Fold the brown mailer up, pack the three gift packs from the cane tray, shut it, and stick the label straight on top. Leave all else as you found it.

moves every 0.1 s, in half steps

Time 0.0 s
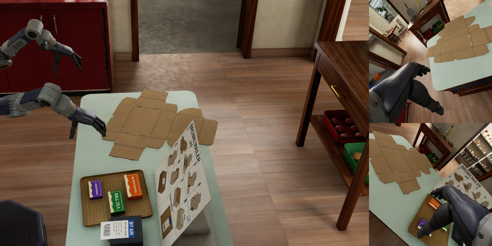C537 R413777592500600500594500534096t515488623i521606624m504606625r487607622l472604602e338766618 L370774705500600500406500467096t515512623i521394624m504394625r487393622l472396602e288771718

R499500498 L499498498
B500502499
B501508498
B502515497
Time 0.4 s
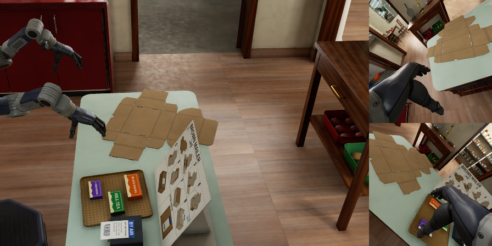C537 R413777593500600500594500533096t515488623i521606624m504606625r487607622l472604602e338766619 L371773706500600500406500467096t515512623i521394624m504394625r487393622l472396602e288771720

B502522495
B503530493
B504537491
B505542490
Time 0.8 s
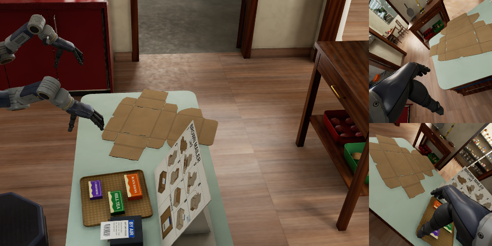C537 R409777604500600500595500531096t515488623i521606624m504606625r487607622l472604602e336766631 L370774719500600500405500469096t515512623i521394624m504394625r487393622l472396602e288771732

B506547488
R499498498 B506552487
B506556486
B507559486
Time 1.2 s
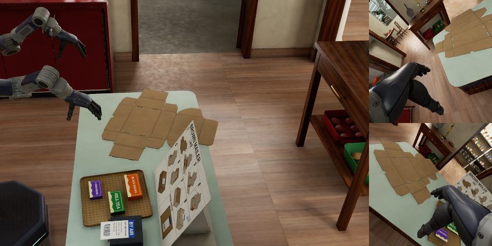C537 R404777622500600500596500527096t515488623i521606624m504606625r487607622l472604602e332766651 L369774738500600500404500473096t515512623i521394624m504394625r487393622l472396602e288771754

B507562485
L499500498 B507564485
B508564485
B508563485
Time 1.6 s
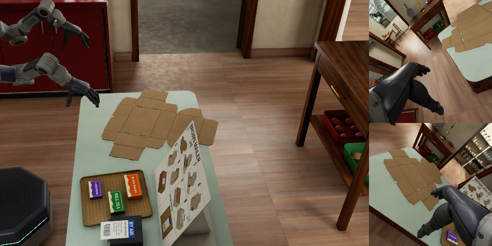C537 R399777645500600500597500522096t515488623i521606624m504606625r487607622l472604602e328766676 L370774762500600500403500478096t515512623i521394624m504394625r487393622l472396602e289771781

B507562484
B507561485
B507558486
B506554487
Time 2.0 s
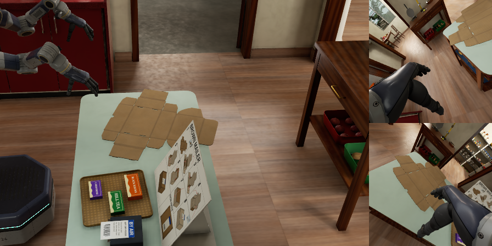C537 R395777665500600499598500518096t515488623i521606624m504606625r487607622l472604602e326766701 L371774784500600500402500482096t515512623i521394624m504394625r487393622l472396602e292771807

B506549488
B505544489
B504539491
B504533492
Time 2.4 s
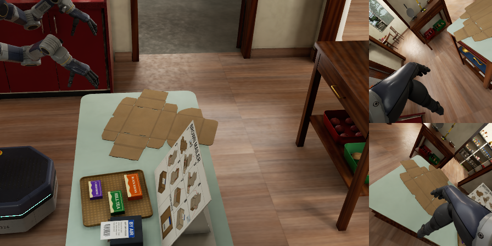C537 R393777680500600500599500515096t515488623i521606624m504606625r487607622l472604602e325766719 L373774800500600500401500485096t515512623i521394624m504394625r487393622l472396602e295771826

B503526494
B502518496
B501511497
hold
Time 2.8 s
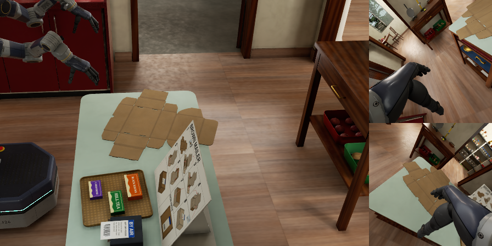C537 R392777686500600499599500513096t515488623i521606624m504606625r487607622l472604602e325766727 L374774806500600500401500487096t515512623i521394624m504394625r487393622l472396602e296771835

B500503496
B501507490
B502513483
B503518477
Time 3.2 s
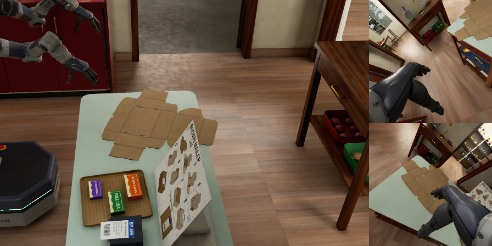C537 R391777684500600500600500510096t515488623i521606624m504606625r487607622l472604602e325766728 L377774805500600500400500490096t515512623i521394624m504394625r487393622l472396602e299771837

B504523470
B505527464
B506531458
B507535453
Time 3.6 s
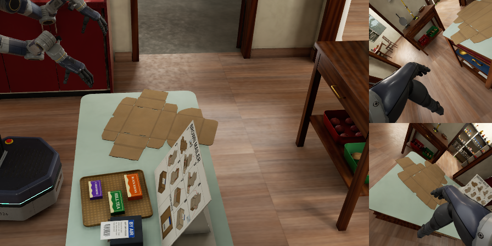C537 R387777682500600500600500498096t515488623i521606624m504606625r487607622l472604602e326766733 L387774804500600500400500502096t515512623i521394624m504394625r487393622l472396602e313771844

B508539448
B509543442
B510547437
B510550434
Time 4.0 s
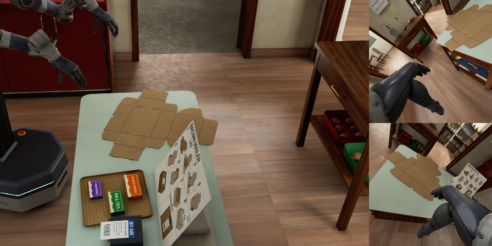C537 R379777680500600500598500479096t515488623i521606624m504606625r487607622l472604602e329766741 L402774799500600500402500521096t515512623i521394624m504394625r487393622l472396602e336771853

B511552430
B512554427
B513557424
B513559422
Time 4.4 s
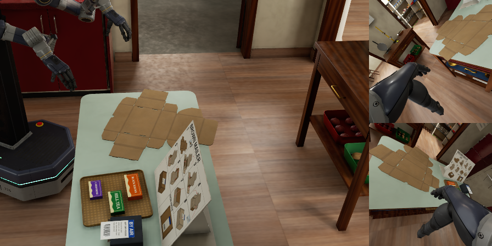C537 R370777680500600500590500457096t515488623i521606624m504606625r487607622l472604602e335766750 L420774790500600500410500543096t515512623i521394624m504394625r487393622l472396602e367771857

B513560420
B514560419
B514561418
B514561418
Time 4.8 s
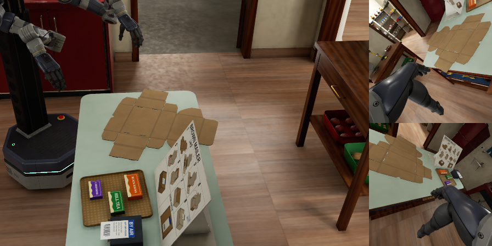C537 R360777681500600500577500436096t515488623i521606624m504606625r487607622l472604602e344766758 L436774776500600500423500564096t515512623i521394624m504394625r487393622l472396602e401771854

B514560418
B514560419
R497500500 B513559421
B513557423
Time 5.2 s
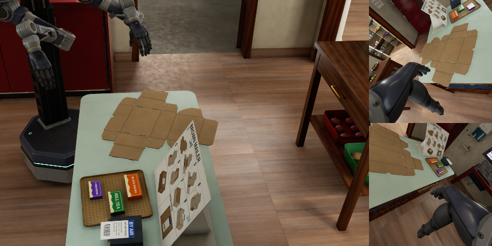C537 R351777685500600500558500419096t515488623i521606624m504606625r487607622l472604602e354766764 L448774758500600500442500581096t515512623i521394624m504394625r487393622l472396602e434771842

B512555425
B511554428
B511551432
B510548436
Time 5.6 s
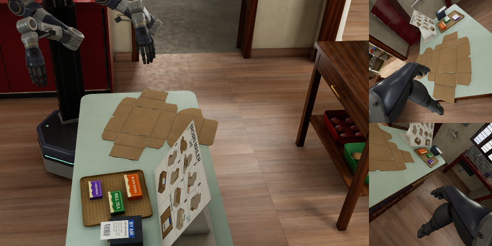C537 R344777691500600500539500408096t515488623i521606624m504606625r487607622l472604602e365766767 L455774740500600500461500592096t515512623i521394624m504394625r487393622l472396602e460771825

B509544440
B508541445
B508537451
B507533456
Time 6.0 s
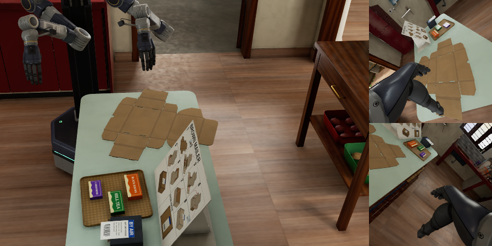C537 R340777696500600500523500403096t515488623i521606624m504606625r487607622l472604602e373766767 L457774726500600500477500597096t515512623i521394624m504394625r487393622l472396602e477771808

B505529461
B504524468
B503519474
B502515480
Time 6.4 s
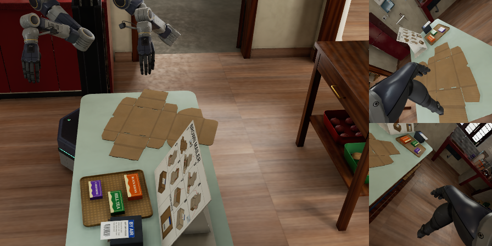C537 R337777699500600500514500401096t515488623i521606624m504606625r487607622l472604602e378766767 L457774718500600500486500599096t515512623i521394624m504394625r487393622l472396602e486771797

B502510487
B501505494
B500503498
B500507500
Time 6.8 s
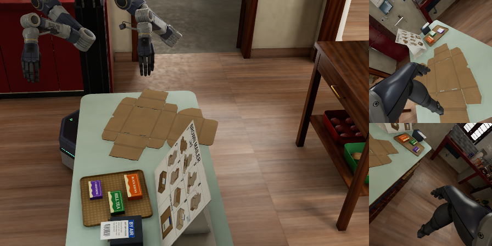C537 R337777699500600500512500401096t515488623i521606624m504606625r487607622l472604602e379766767 L457774716500600500488500599096t515512623i521394624m504394625r487393622l472396602e488771794

B500515500
B500523500
B500530500
B500536501
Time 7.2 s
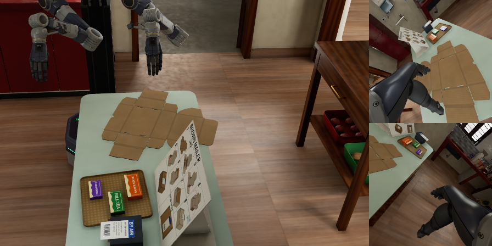C537 R349777701500600500512500401096t515488623i521606624m504606625r487607622l472604602e389766768 L468774718500600500488500599096t515512623i521394624m504394625r487393622l472396602e497771795

B500541501
B500547500
B500552500
B500556500
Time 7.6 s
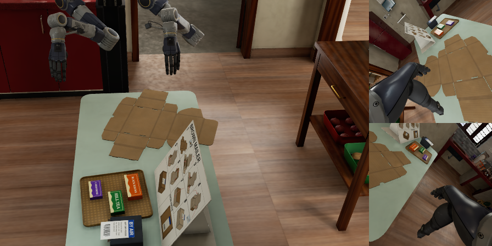C537 R370777703500600500512500401096t515488623i521606624m504606625r487607622l472604602e409766770 L490774721500600500488500599096t515512623i521394624m504394625r487393622l472396602e518771798

B500559500
B500561500
B500563500
B500564500
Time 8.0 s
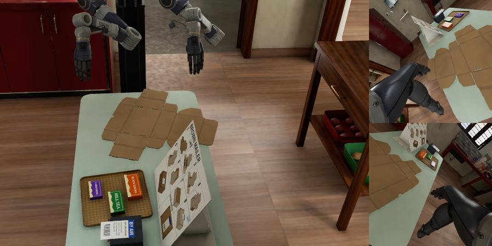C537 R398777707500600500512500401096t515488623i521606624m504606625r487607622l472604602e437766774 L518774724500600500488500599096t515512623i521394624m504394625r487393622l472396602e545771801

B500564500
B500563500
B500561500
B500559500
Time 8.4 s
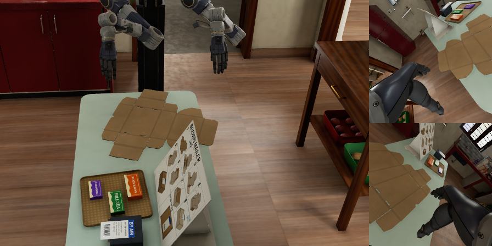C537 R426777710499600500512500401096t515488623i521606624m504606625r487607622l472604602e465766777 L546774727500600500488500599096t515512623i521394624m504394625r487393622l472396602e573771804

B500555500
B500551500
B500546501
B500541501
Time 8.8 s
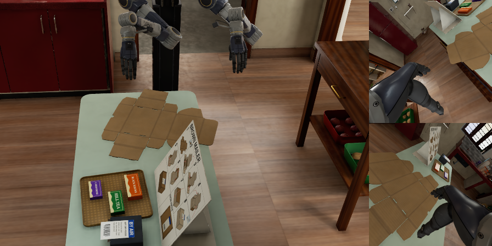C537 R448777713499600500512500401096t515488623i521606624m504606625r487607622l472604602e488766780 L568774730500600500488500599096t515512623i521394624m504394625r487393622l472396602e596771807

B500534500
B500528500
B500521500
B500514500
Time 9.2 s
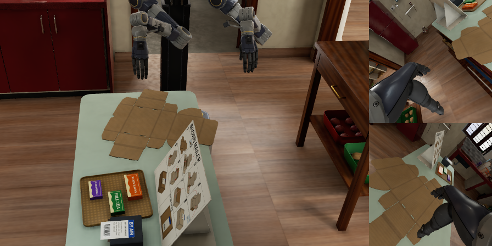C537 R460777714499600500512500401096t515488623i521606624m504606625r487607622l472604602e500766781 L580774732500600500488500599096t515512623i521394624m504394625r487393622l472396602e609771809

B500506500
B500504497
B500507491
B501514484
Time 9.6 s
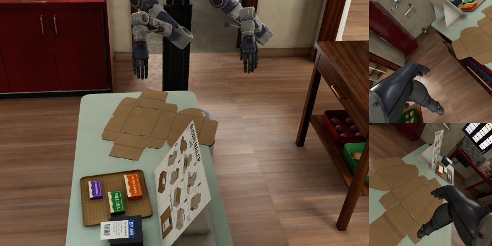C537 R459777715500600500511500401096t515488623i521606624m504606625r487607622l472604602e503766782 L579774730500600500490500599096t515512623i521394624m504394625r487393622l472396602e612771808

B502521477
B502528470
B503534463
B504539457
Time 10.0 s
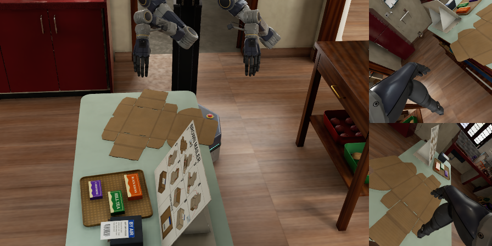C537 R461777720500600500501500400096t515488623i521606624m504606625r487607622l472604602e509766782 L582774723500600500500500600096t515512623i521394624m504394625r487393622l472396602e620771798

B505544451
B505549446
B506553441
B507557437
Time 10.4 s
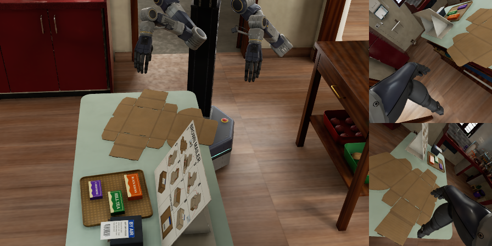C537 R462777728500600500483500401096t515488623i521606624m504606625r487607622l472604602e520766780 L582774710500600500517500599096t515512623i521394624m504394625r487393622l472396602e632771778

B507560434
B507562432
B508563430
B509564429
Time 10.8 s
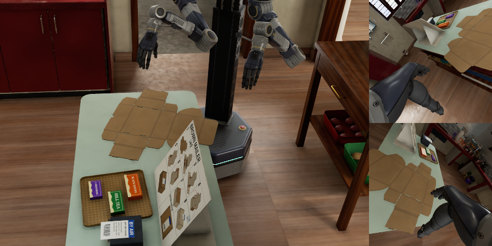C537 R466777737500600500462500407096t515488623i521606624m504606625r487607622l472604602e534766776 L579774693500600500538500593096t515512623i521394624m504394625r487393622l472396602e643771750

B508564429
B508563429
B508562431
B507561433
